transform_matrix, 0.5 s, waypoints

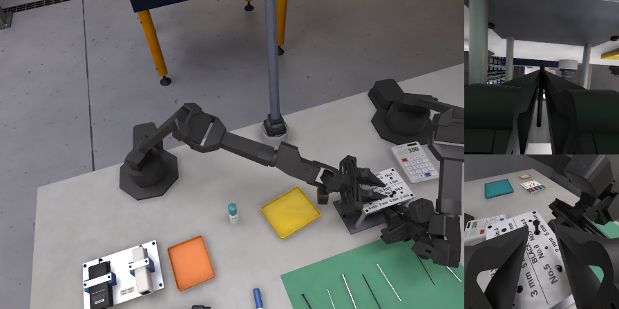R 372 181 168, 27 89 -37, 96 -29 0, 29. L 375 221 71, -91 -16 -38, 18 -98 -1, 4. Camera 687 -226 905, -58 5 -82, 18 98 -7
right matrix: 0.107 0.958 0.268 0.372 0.349 -0.288 0.892 0.181 0.931 -0.002 -0.365 0.168; gripper: 0.029
left matrix: 0.367 0.178 -0.913 0.375 0.079 -0.984 -0.160 0.221 -0.927 -0.014 -0.375 0.071; gripper: 0.004

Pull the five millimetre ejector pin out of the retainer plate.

right matrix: 0.110 0.958 0.267 0.374 0.349 -0.288 0.892 0.186 0.931 -0.005 -0.366 0.164
left matrix: 0.378 0.176 -0.909 0.375 0.075 -0.984 -0.160 0.221 -0.923 -0.008 -0.385 0.071; gripper: 0.000
